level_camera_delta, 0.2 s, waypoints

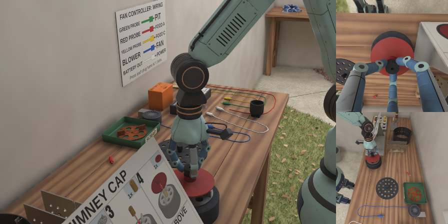R 38 486 705, 0 100 0, -82 0 -57, 25, tips 0 -20 146, 21 7 146, -16 13 145. Base. Camera 618, -2 42 91, 100 4 0

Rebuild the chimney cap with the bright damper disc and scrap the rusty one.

R500499500500593501484t500519491i471496486m516478487 B500500500
